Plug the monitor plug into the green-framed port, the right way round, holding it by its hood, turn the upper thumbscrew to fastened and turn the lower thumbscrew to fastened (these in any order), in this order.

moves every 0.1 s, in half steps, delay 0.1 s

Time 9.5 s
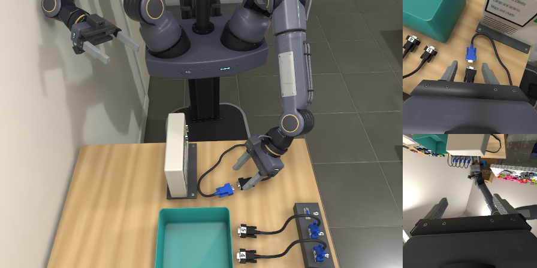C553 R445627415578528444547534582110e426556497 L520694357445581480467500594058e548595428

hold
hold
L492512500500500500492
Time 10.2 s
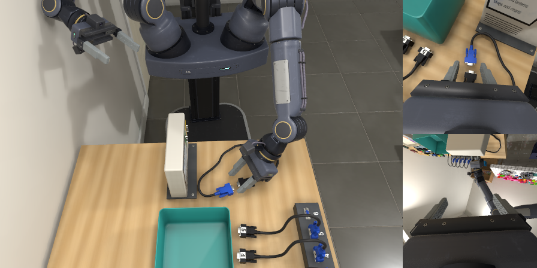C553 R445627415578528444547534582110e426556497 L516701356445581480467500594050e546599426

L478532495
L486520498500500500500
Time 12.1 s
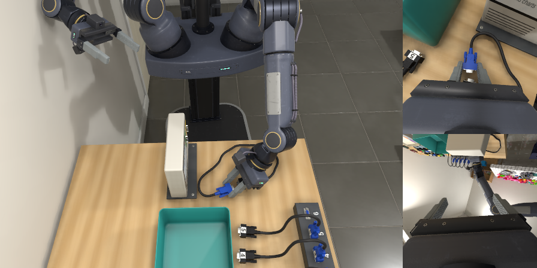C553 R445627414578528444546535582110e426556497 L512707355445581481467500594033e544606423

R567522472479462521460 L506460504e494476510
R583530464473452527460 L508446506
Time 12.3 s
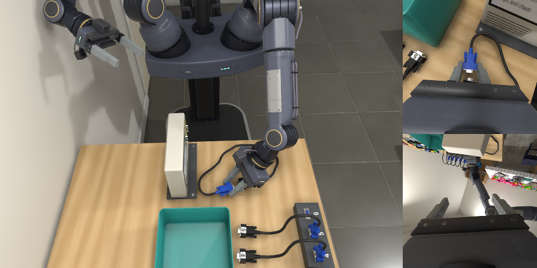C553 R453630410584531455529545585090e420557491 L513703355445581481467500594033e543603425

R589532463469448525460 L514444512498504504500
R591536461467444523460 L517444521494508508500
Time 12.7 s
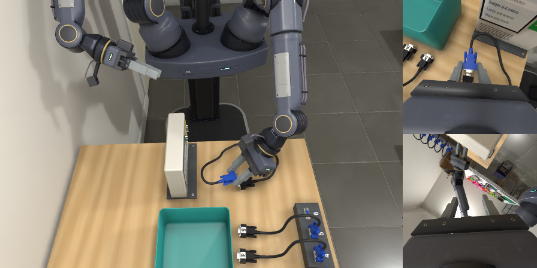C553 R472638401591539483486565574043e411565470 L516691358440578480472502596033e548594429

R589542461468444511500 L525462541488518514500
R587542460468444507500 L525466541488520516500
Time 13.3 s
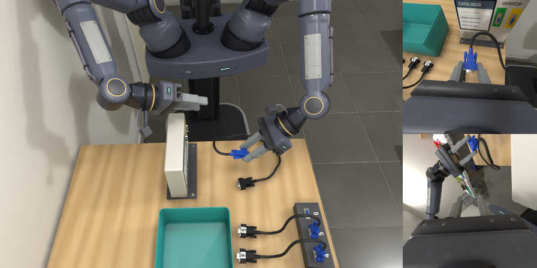C553 R498651388586544525450582528036e415583437 L524681370426565484489513599033e563587435

R579550464472444487500 L525470543488518516500
R575548464476448485500 L523470541490518514500
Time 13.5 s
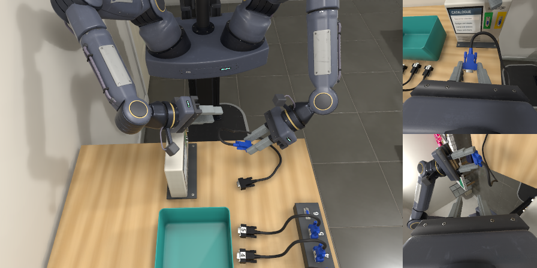C553 R507657383581544539449586507036e423594425 L526678374421560486495518598033e568586437

R563542468480456485500 L521474535490516512500
R549532475486466488500 L515480526492512510500
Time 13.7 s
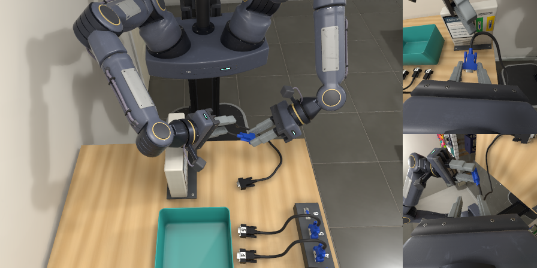C553 R516663378573543553456589488036e439611413 L529674379417554489502522597033e573585440

R530520487490478492500 L509486518496508506500
R514510494494490496500 L504492510
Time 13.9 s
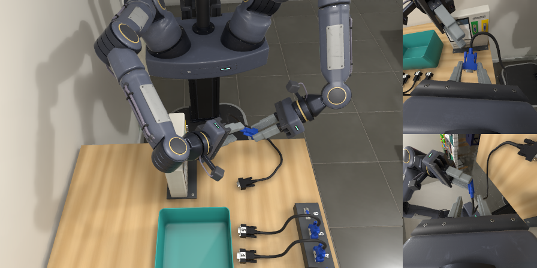C553 R520666377569543558460590481036e444616411 L531673381415552490504524597033e575585440

L500496506500502500500e494502496
R500500500500500498500 Le494502494
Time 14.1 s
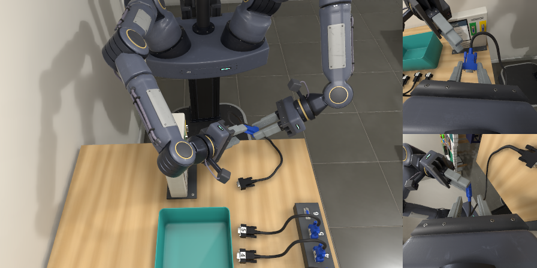C553 R521667376568543559461590479036e448620410 L531672382415552491505524597033e575585441

hold
hold
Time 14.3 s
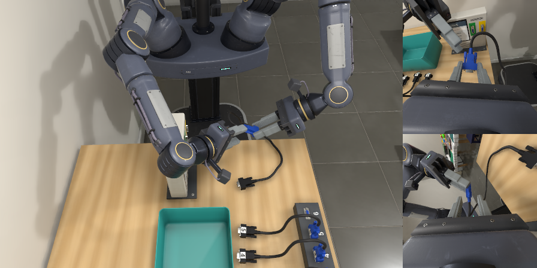C553 R521667376568543559462590479036e449620410 L531672382415552492505524597033e574585440

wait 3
R498498504
R498496504 L496498502
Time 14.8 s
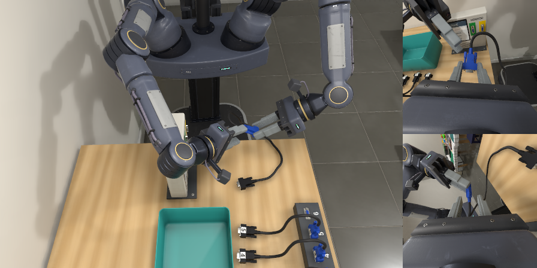C553 R521667376569543559462590479036e448620410 L531672382415552492505524597033e574585440

R498496504
L498498502
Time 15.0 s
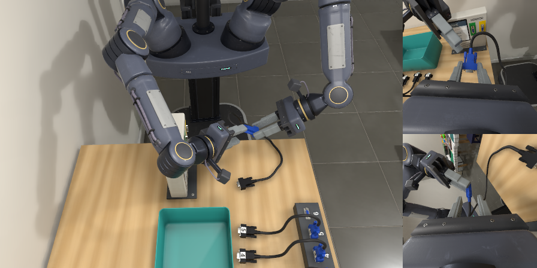C553 R521666376569543559462590479036e448620410 L531672382415552492505524597033e574585440

hold
hold
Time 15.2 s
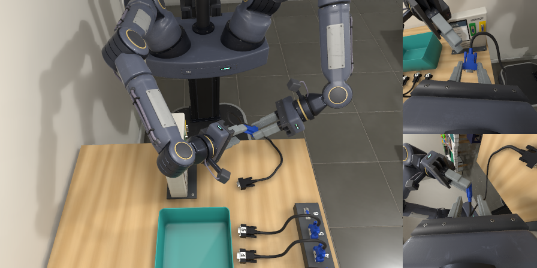C553 R521666376569543559462590479036e448620410 L531672382415552492505524597033e574585440

R508504510500500500494
R517508519
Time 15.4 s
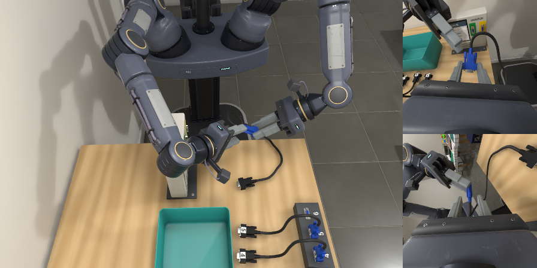C553 R521666376569543559462590479036e448620410 L531672382415552492505524597033e574585440

R525512527
R527514529
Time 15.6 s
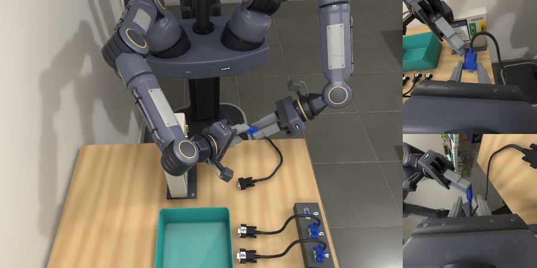C553 R523668378569543559462590479031e448619410 L531672382415552492505524597033e574585440

R525514527502500500500
R521512521
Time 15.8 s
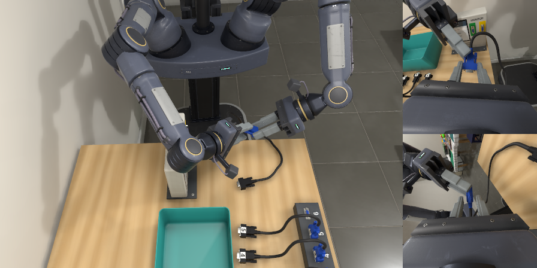C553 R526669381569543559462590479030e448618410 L531672382415552492505524597033e574585440

R514506514
R506502508
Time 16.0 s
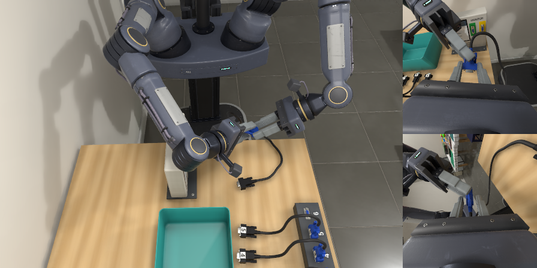C553 R529671383568542560462590480030e449619410 L531672382415552492505524597033e574585440

hold
hold
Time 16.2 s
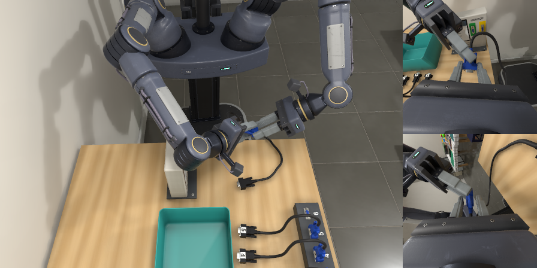C553 R529671383569542559462590480030e449618410 L531672382415552492505524597033e574585440

R500498504500500500470
hold
hold
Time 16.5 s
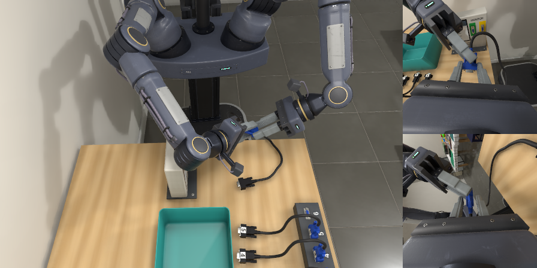C553 R529671384569542559462590480030e449618410 L531672382415552492505524597033e574585440

hold
hold
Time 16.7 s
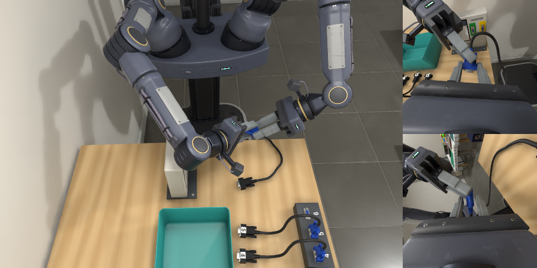C553 R529671384569542559462590480017e449618410 L531672382415552492505524597033e574585440

hold
hold
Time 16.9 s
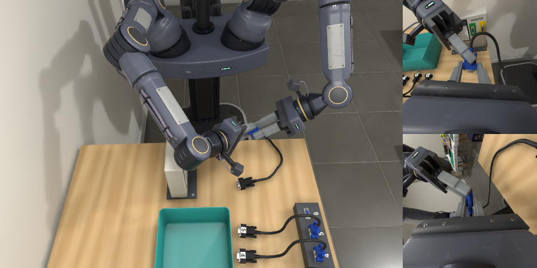C553 R529671384568542559462590480015e449618410 L531672382415552492505524597033e574585440

hold
hold
L498498502498500500522
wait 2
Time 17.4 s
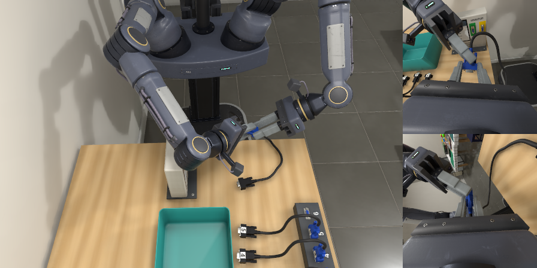C553 R529671383568542559462590480015e449618410 L531672382415552491505525597033e574584440

L500500502500500500500
hold
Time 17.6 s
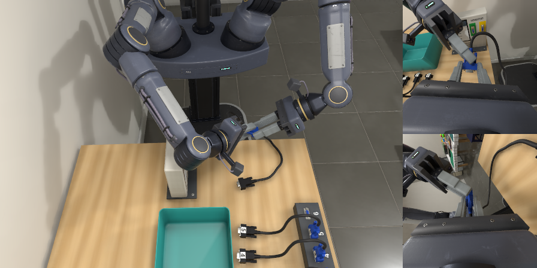C553 R529671384568542559462590480015e449618410 L531672382415552491505525597035e574584440

hold
L512490504
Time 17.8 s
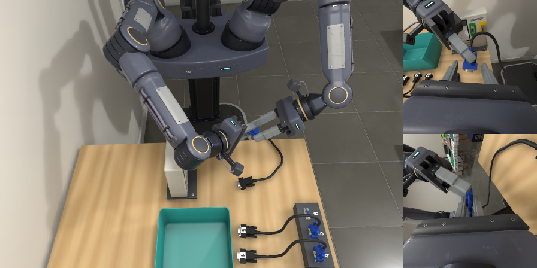C553 R529671384568542559462590480015e449618410 L531672382415552491505525597055e574585440

L534476507
L557476522504492504500
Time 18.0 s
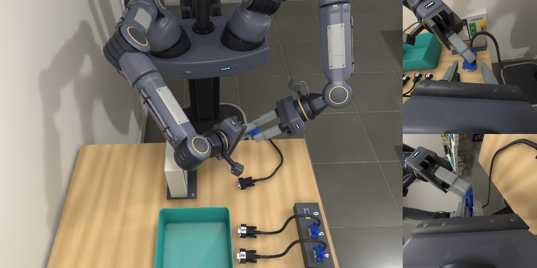C553 R529671383568542559462590480015e449618410 L533671382415551491505525597055e576583442

L577488550514478508500
R498500502500504502500 L584504574522464515500
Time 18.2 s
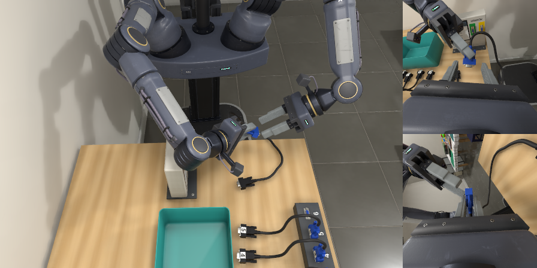C553 R529671383568542559462590480015e449618410 L540669385414550489500522597055e580581446

R498500502498510506500 L582516588525456519500
R494504500498518514500 L568526588529452523500
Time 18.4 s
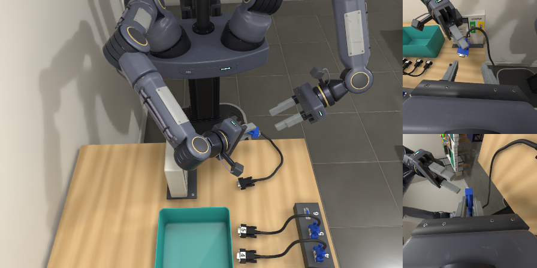C553 R529671384569542559461590481015e449618410 L547669391414547482488515598055e583580449

R490508496495530524500 L556528584533450529500e539506527
R486510496495538530500 L538526573533450533500
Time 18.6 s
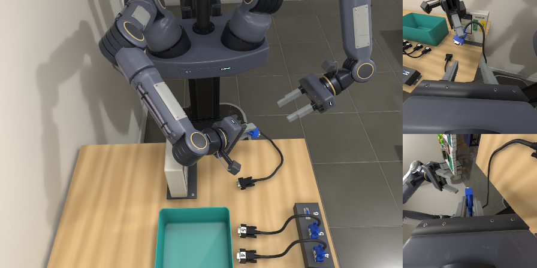C553 R529672383570546554455588482015e447614411 L556672401414543471469503595055e589579454

R484510496493540532500 L522526563533450537500
R484510496493540532500 L503522548531452541500
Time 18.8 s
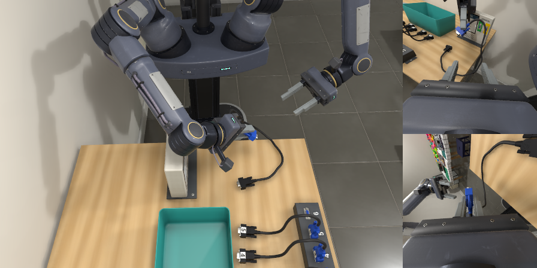C553 R528673383572555543444582488015e444606414 L560675409416537460452486587055e593581456

R482512495495540534500 L485520536531452543500
R482512495495540534500 L465518523531456547500
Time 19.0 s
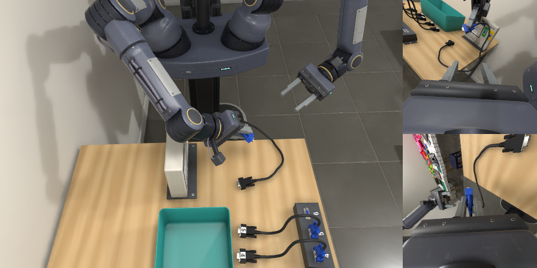C553 R526674382570565531433574496015e443598418 L561678414420530448440468574055e597584457

R482510495493540532500 L448516511527460551500
R480510495493540534500 L426514496524460555500
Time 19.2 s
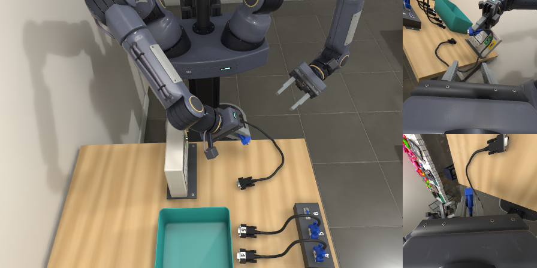C553 R524676382565574519424565506015e445591422 L558680417425523438436449558055e600588456

R478510497495538532500 L408510481520464555500
R478510497495540532500 L395508473518466555500e500606430
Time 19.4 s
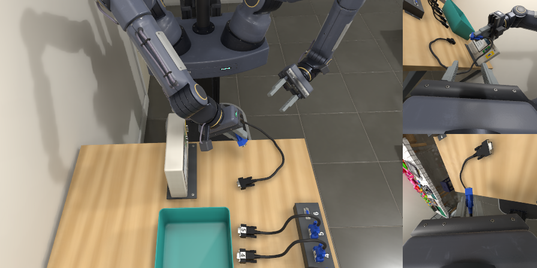C553 R522677381557582508419556517015e449585426 L550682416432514428441431542055e604597452

R478510497493540534500 L389506467519470553500e480616425
R478508499493540534500 L381502459515474550500e462622425
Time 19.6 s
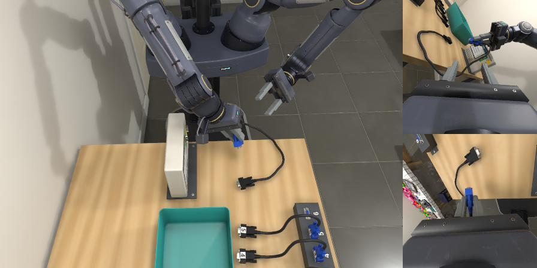C553 R519679380545589497416544532015e459577434 L536683412442505419456414526055e602615440

R476506499493540532500 L385500455509480546500e448618432
R476506499495540534500 L385498453505484542500
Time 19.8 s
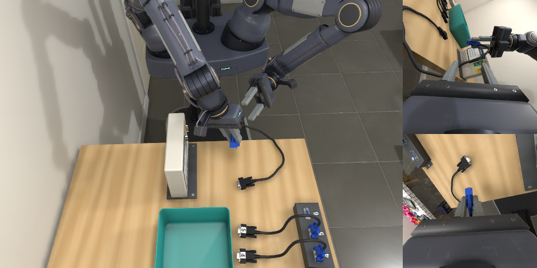C553 R517680380533594489417534544015e467575439 L523683408449499414471406518055e597628433

R476506501495540534500 L397498457503486536500
R478508501493540534500 L411498463503488530500
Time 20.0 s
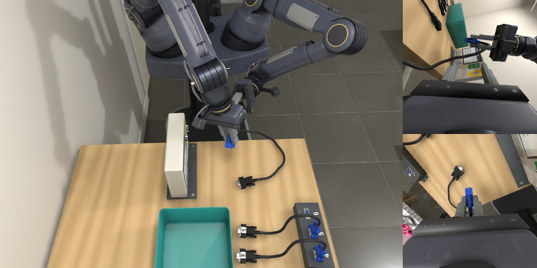C553 R515681380519597483421525556015e477574444 L511683403455494411485402514055e590639428

R476506501493540534500 L435498472503492522500
R476504503495540534500 L456496483502496514500
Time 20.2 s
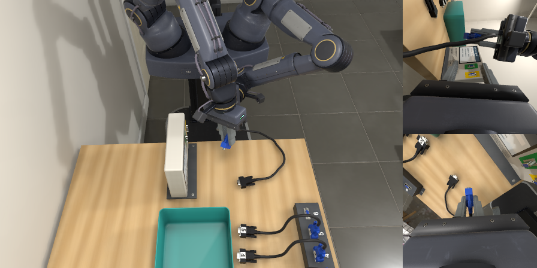C553 R512681380504598479427517567015e487576449 L503684399459491409495401512055e584646425

R476504505495540534500 L476496491500498508500
R478504505493540534500 L488498496
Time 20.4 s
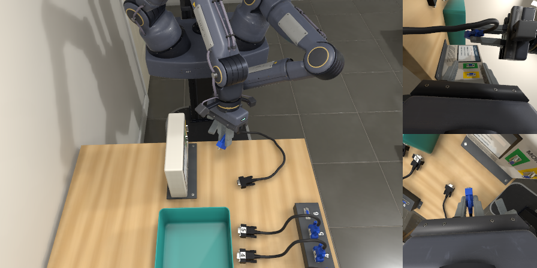C553 R510682380492597478435511575015e492578451 L500684398461490408498401511055e583648425

R478504505493540534500 L494498500498500500500
R476504505495540532500
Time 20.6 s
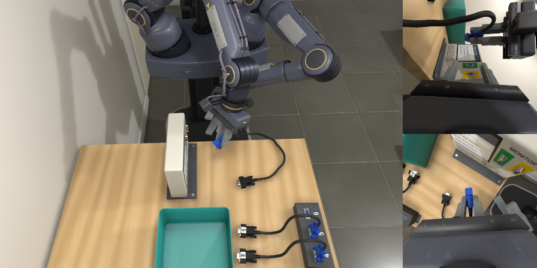C553 R508682380476595479446505584015e501583454 L498684397462490408500401511055e582649425

R476504507495540532500
R476502507495540532500
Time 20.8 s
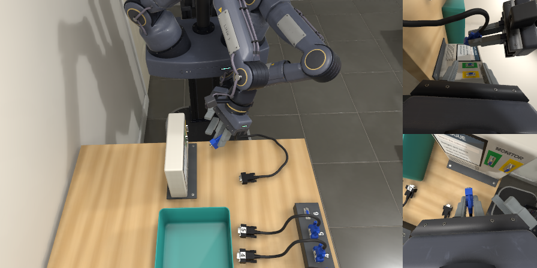C553 R505683381462591482459501591015e507589455 L498683397462489408500401512055e582649425

R474502509495540532500
R472502509495536532500
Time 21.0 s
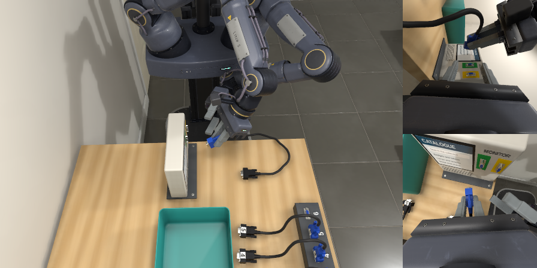C553 R503683381449585487473499596015e512596455 L498683397462489408500401512055e582649425

R472502507495532528500
R472502507495526520500
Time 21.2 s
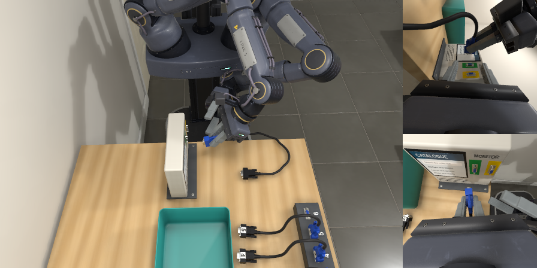C553 R499683382436576495490498600015e516606452 L498683397462489408500401512055e582649425

R468504505498516512500
R472502503498506506500
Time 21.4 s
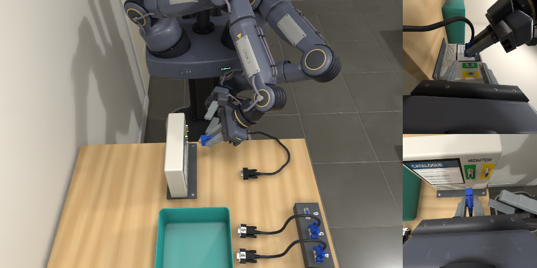C553 R497684383431573500498499600015e516608451 L498683397462489408500401512055e582649425

R482500501500502502500
R490498502
